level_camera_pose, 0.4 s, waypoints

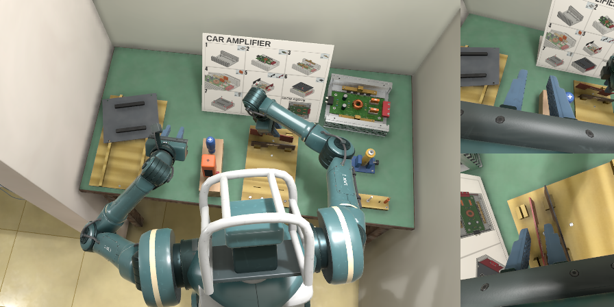R 139 1453 635, 40 91 -10, -24 -1 -97, 22. L -184 1246 546, 12 58 80, 99 -1 -15, 30. Base. Camera 1539, -1 93 35, 100 2 0
R535863409540591490476499403022 L454811387512558580599499485030 B500500500

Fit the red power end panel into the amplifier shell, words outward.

R535874409539591488476497403022 L454812387
